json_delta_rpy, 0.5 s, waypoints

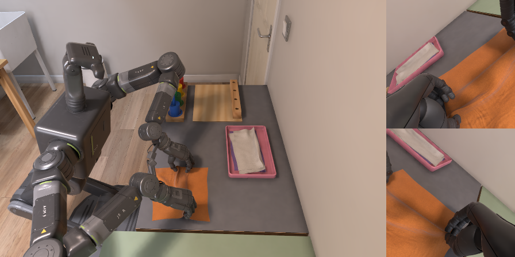R 496 -211 37, 1 6 -100, 97 23 2, 0, tips 15 45 121, 20 59 125, 4 57 124, -13 54 122, -27 56 109. L 453 -20 15, 1 -3 -100, -100 -9 -1, 32, tips 15 -25 123, 21 -71 125, 4 -73 125, -12 -71 122, -28 -73 109. Base. Camera 633 -726 891, -12 73 -67, 99 14 -4

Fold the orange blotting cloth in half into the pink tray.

{"right": {"position": {"x": 0.1, "y": 0.0, "z": -0.4}, "rotation": {"roll": -0.3, "pitch": 0.0, "yaw": -0.5}, "thumb": {"thumb_x": 3.8, "thumb_y": 22.2, "thumb_z": -11.6}, "index": {"index_x": -0.4, "index_y": -15.6, "index_z": -6.2}, "middle": {"middle_x": 0.3, "middle_y": -5.9, "middle_z": -2.7}, "ring": {"ring_x": 0.0, "ring_y": -0.1, "ring_z": 0.0}, "little": {"little_x": 0.1, "little_y": 0.0, "little_z": 0.0}}, "left": {"position": {"x": 4.0, "y": 0.5, "z": -2.0}, "rotation": {"roll": 0.3, "pitch": 0.0, "yaw": 0.9}, "grip": 0.03, "thumb": {"thumb_x": 1.4, "thumb_y": -17.2, "thumb_z": -2.9}, "index": {"index_x": -0.8, "index_y": 12.0, "index_z": -2.1}, "middle": {"middle_x": 0.0, "middle_y": 9.0, "middle_z": -2.0}, "ring": {"ring_x": 0.0, "ring_y": 8.9, "ring_z": 0.0}, "little": {"little_x": 0.7, "little_y": 7.8, "little_z": 0.0}}, "base": {"forward": 0.0, "left": 0.3, "turn_left": 0.0}}
